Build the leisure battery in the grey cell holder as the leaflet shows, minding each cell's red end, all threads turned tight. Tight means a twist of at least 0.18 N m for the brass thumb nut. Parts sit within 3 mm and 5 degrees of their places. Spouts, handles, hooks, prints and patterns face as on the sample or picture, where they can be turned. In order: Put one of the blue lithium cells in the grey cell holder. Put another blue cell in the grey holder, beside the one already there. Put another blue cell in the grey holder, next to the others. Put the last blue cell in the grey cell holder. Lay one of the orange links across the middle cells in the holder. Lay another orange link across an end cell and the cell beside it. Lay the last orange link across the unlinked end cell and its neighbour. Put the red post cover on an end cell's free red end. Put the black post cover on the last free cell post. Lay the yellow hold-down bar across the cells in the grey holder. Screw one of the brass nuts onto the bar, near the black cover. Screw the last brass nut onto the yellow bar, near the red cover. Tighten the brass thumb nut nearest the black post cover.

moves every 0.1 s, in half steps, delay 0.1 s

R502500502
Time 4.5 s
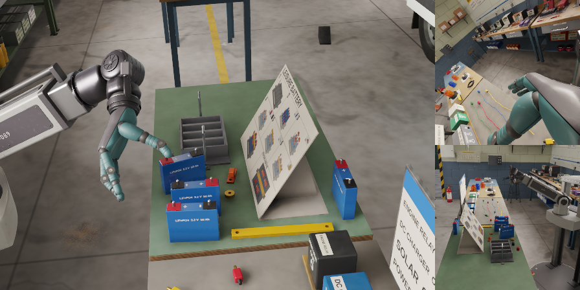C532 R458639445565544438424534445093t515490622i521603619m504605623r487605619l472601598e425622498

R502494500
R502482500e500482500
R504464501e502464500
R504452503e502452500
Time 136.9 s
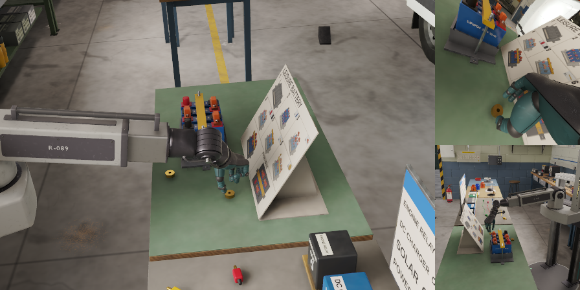C532 R497727551500600500553500585039t515520622i524575623m506575623r492532578l482532570e461673524

hold
R502504500
R502518500500498500500
R502532500t500501500i500498500m500499500
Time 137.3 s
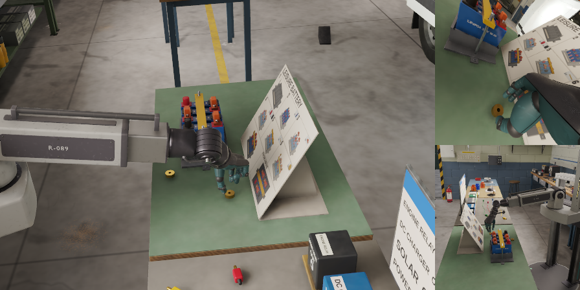C532 R497728551500600500553500585039t515520622i524575623m506575623r492532578l482532570e461674524

R502536500t500505500i500495500m500496500
R500532500i500495500m500496500
R500518500i500495500m500496500
Rt500503500i500495500m500496500
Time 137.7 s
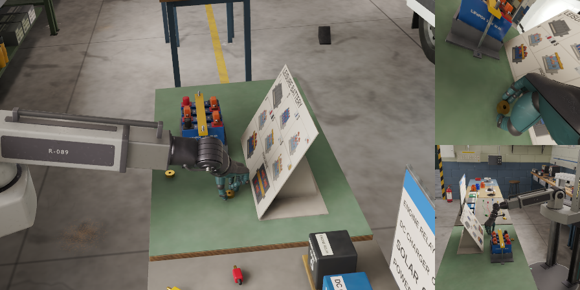C532 R497734551500600500553500585030t515525622i524569623m506571623r492532578l482532570e461679524

R502502500t500503500i500495500m500496500
Rt500504500i500494500m500496500
Rt500504500i500494499m500496500
Rt500499500i500499500m500496500
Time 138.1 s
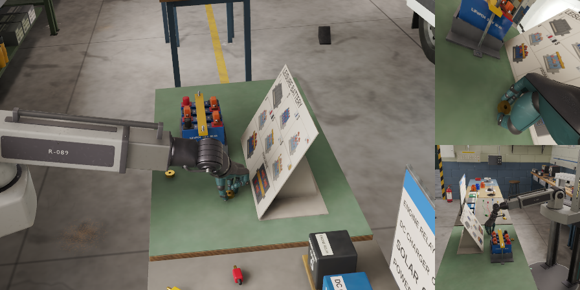C532 R497735551500600500553500585023t515527622i524565623m506566623r492532578l482532570e461679524

Rm500496500
Rt500502500i499499500m501500500
Rt500508498i499496499m500499499r500499498
Rt501512497i499495499m500498499r500499496l501499496
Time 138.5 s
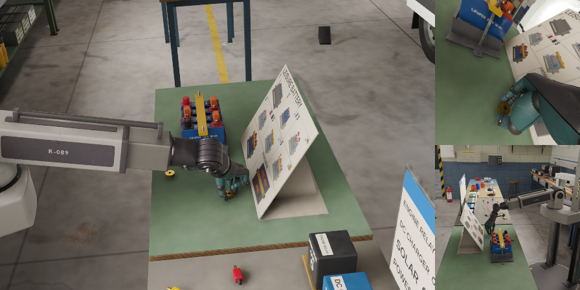C532 R497735551500600500553500585024t515526622i524564623m507565623r492532578l482532570e461679524

Rt501509498
Rt501509498m500496499r500499496
Ri499494499r500499496l501499496
R502498500r500499496
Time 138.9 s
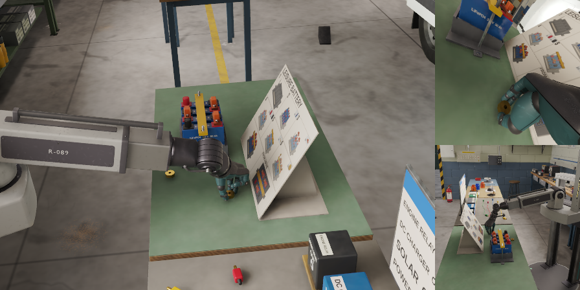C532 R497735551500600500553500585022t515528622i524565623m507565623r492530575l483531566e461679524

R502492502m499496498r500499496l501500496
R499478506t501510497r500499496l501500496
R496462510500498500500r500499496l501500496
R490448523500492500500r500499496
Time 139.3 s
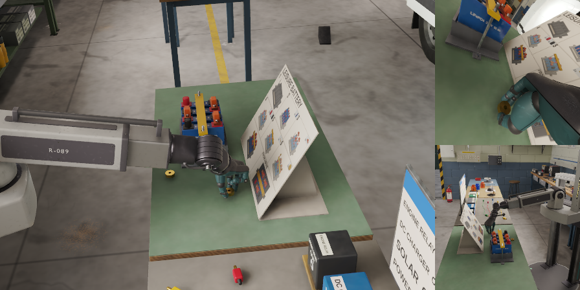C532 R497732552500600500553500585021t515527622i523564623m506564622r492529570l483531561e461677524

R483438540500488502500r500499496l500500498
R475428557500484502500t502512497i499494499m500495499r500500496l500500498
R469422568502480500500
R466420576502478500500r500500497
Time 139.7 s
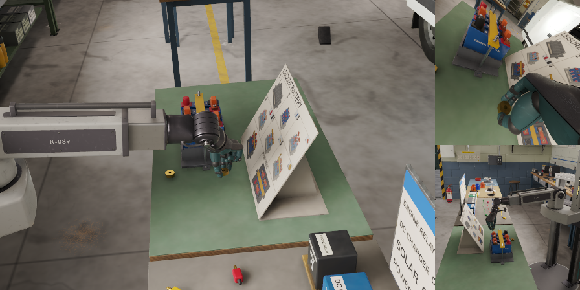C532 R491716563500600500543500591021t515528622i523564623m506564623r492528566l483531557e459663532

R465420577502478500500
R466424576502480502500r500501498
R466434574502482502500
R469450570502484500500
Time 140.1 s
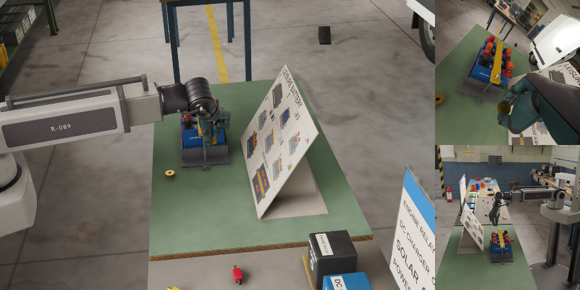C532 R484700579500600500529500596021t515528622i523564623m506564623r492529564l483531556e456650545

R471462568502484500500
R476480561500486500500
R482494550500490500500
R489510533500494500500
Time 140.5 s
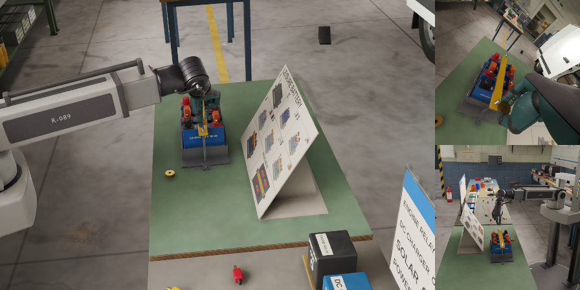C532 R479695590500600500520500598021t515528622i523564623m506564623r492529564l483531556e454646553

R495518517502496500500
R499516508
hold
R500500500500500500500
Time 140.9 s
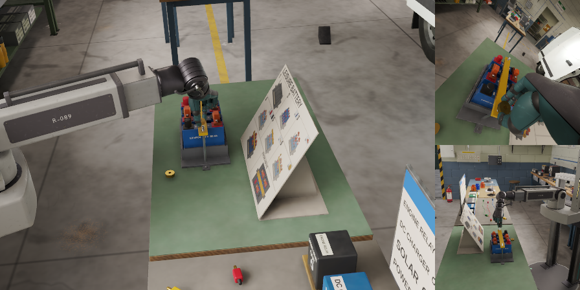C532 R477697594500600501518499598021t515528622i523564623m506564623r492529564l483531556e453649557

hold
R502500500
R506502503
R508506503
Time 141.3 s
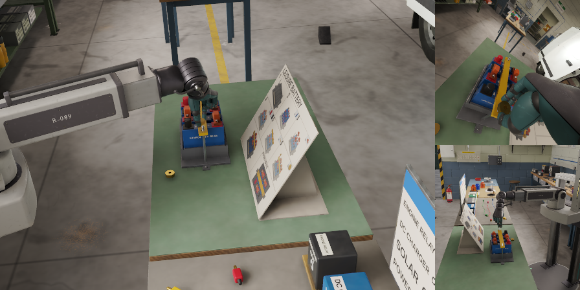C532 R478698594500600500518499598021t515528622i523564623m506564623r492529564l483531556e453649557

R507508505
R507508505
R507508505
R508510503
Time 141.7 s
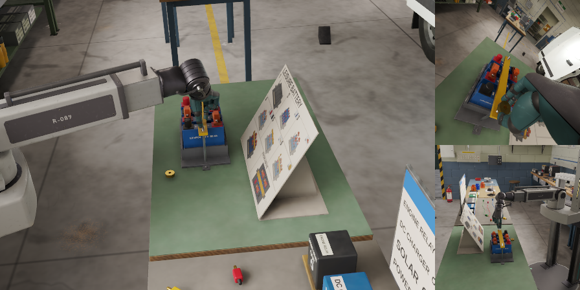C532 R479699595500600500518500598021t515528622i523564623m506564623r492529564l483531556e454650558

R506510503
R504510501
R502510498
R500510498t500513496m500496498
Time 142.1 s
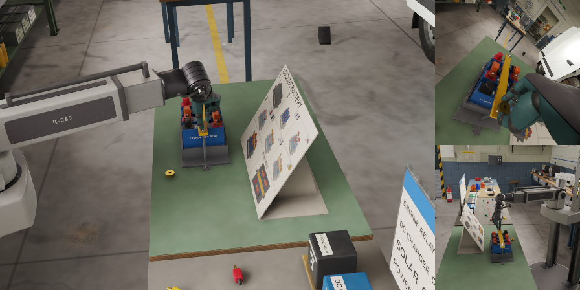C532 R479701596500600500518500598021t515527622i523564623m506563623r492529564l483531556e455651558

R500508500
R502508500
R502506500
hold
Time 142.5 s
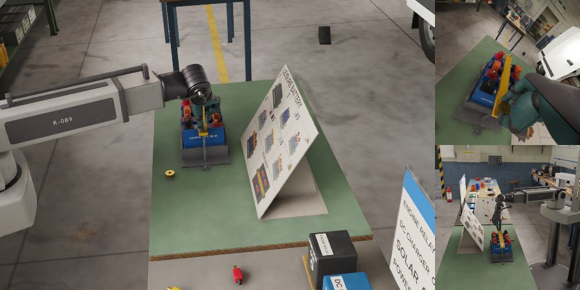C532 R479703596500600501518499598021t514527622i523563623m506563622r492529564l483531556e455653558

hold
R502504498500536502500
R502504498498572502500
R502504498498590500500
R502504498498592498500t503512497m500495498
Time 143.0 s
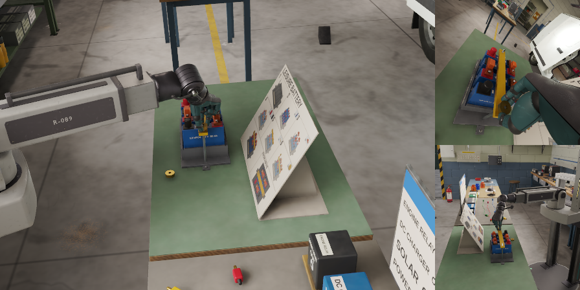C532 R479703595499600500548501588021t513528622i523564623m506564622r492529564l483531556e445653560

R502504498500592498500
R502504498500592498500
R502504498498592500500
R502504498498586500500t502509498i500495499m500496499
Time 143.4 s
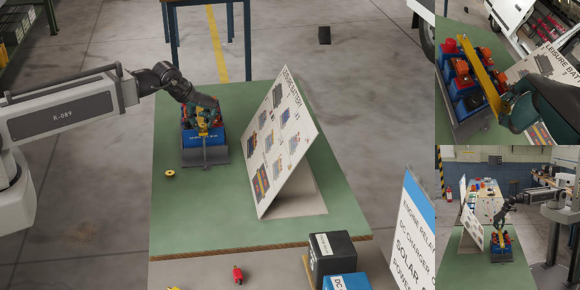C532 R479703595500600500591500540021t514528622i523564623m506564622r492529564l483531556e434653569

R504504499498556498500t500503500i500498500m500499500
R508504499t500499500i499500500m500501500r500500501
R510504500500506500500i499501500r500500501
R510502500t500500499i500502500m500501500r500500499
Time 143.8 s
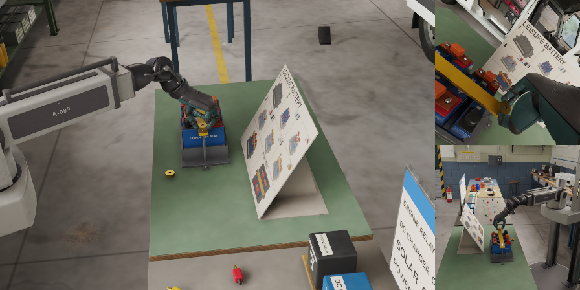C532 R480703595500600500600500509024t513525622i523564623m506564622r493529565l483531557e432653575

R510502500m500502500r500500499
R510502500t501500499i500504500m500504500
R512500500t501498499i500508500m500507500r500500503l500500502
R512500500t502495500i500511500m500510501r499501507l499500508
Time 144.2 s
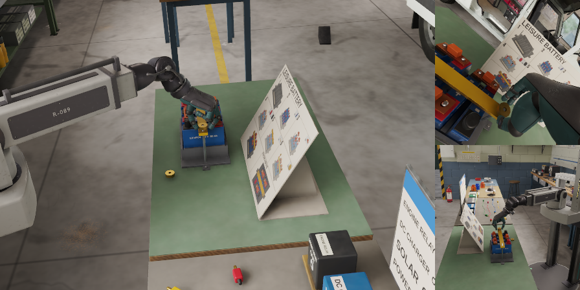C532 R481703595500600500600500508032t513521622i523567623m506568622r493529565l483530557e434653575

R512500500t502492499i500512499m500512500r499501506l500500507
R510500500t503489499i500511499m500512500l499502507
R510500500t503487499i500511500m500512500r500501503l500501506
R508500499t501489500i500511500m500511501r500501503l500501505
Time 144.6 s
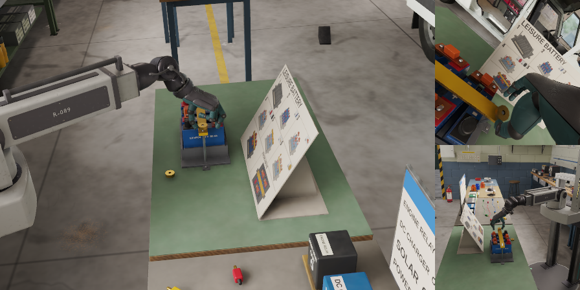C532 R483703596500600500600500508053t515511621i523580623m506580623r492530572l482531564e435653575

R508500499t499494501i500509499m500509500r500501503l500501504
R508500499t499499501r499501503
R510500500l500501502
R508500499t500501500r500500502l500501502
